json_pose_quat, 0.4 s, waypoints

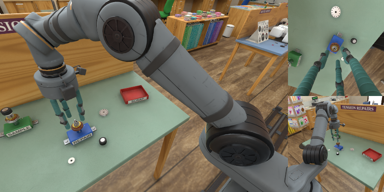R 609 280 984, 0 1 -100, -33 -94 -1, 48. Base. Camera 200 292 1400, 58 -49 -65, -59 -80 7
{"arm": {"position": [0.609, 0.280, 0.984], "rotation": [0.004, -0.986, 0.169, 0.002], "gripper": 0.048}, "base": [0.000, 0.000, 0.000]}

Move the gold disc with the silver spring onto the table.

{"arm": {"position": [0.618, 0.274, 0.952], "rotation": [0.002, -0.986, 0.168, 0.001]}}
